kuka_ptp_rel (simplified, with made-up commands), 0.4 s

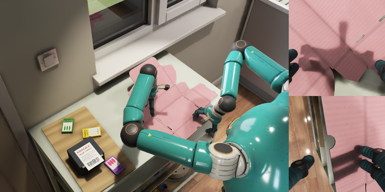R joints 107 39 -91 139 56 -89 128, 340 -34 17, 37 5 -93, 93 -3 37, 70, tips 0 -44 145, 12 43 147, -12 43 146. L joints 95 52 -58 91 90 -88 12, 550 100 93, 2 -20 -98, -69 70 -15, 120, tips 0 69 146, 12 -68 147, -12 -68 147. Torso joints 410. Base. Camera -142 800 1242, 49 -45 -75, -66 -75 2

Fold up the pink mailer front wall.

R: PTP_REL {A1 -1.12, A2 0.02, A3 -1.18, A4 -0.05, A5 -2.00, A6 1.09, A7 0.22}
R: GRIP(70.1)
L: PTP_REL {A1 -0.33, A2 0.05, A3 -1.71, A4 4.80, A5 -1.36, A6 -1.99, A7 -10.09}
L: GRIP(119.9)
